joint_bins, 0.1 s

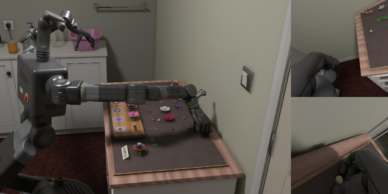R joints 99 37 -111 41 -112 78 -86, 648 -514 10, 0 0 -100, 10 -99 0, 16, tips 17 25 106, 17 67 108, 6 44 74, -10 40 66, -21 39 60. L joints 118 79 -70 123 -91 95 -137, 401 337 264, 0 0 -100, -100 0 0, 96, tips 15 12 123, 21 -106 124, 4 -106 125, -13 -107 122, -28 -104 102. Torso joints 202. Base. Camera -379 -1551 893, 50 75 -43, 84 -54 2

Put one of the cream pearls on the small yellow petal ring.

128 128 128 128 128 128 128 36 127 127 128 128 127 128 128 128 128 128 128 128 128 128 128 128 128 128 128 128 128 128 255 128 128 128 128 128 128 128 128 128 128 128 128 128 128 128 128 128 128 128
